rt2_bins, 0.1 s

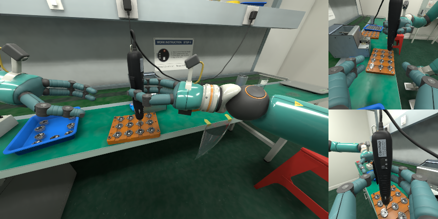R 438 -49 142, 53 85 3, 85 -53 -6, 29, tips 0 -24 145, 12 22 146, -12 22 146. L 475 85 113, -4 -91 -42, -100 4 1, 84, tips 0 51 145, 12 -49 146, -12 -50 146. Base. Head -18 31. Camera 179 -28 240, 81 -27 -52, -31 -95 0

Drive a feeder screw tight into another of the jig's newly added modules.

0 128 128 127 128 128 128 227 128 128 128 128 128 128 128 128 128 128 128 128 128 128 128 86 128 128 128 128 128 128 128 128 128 128 128 128 128 128
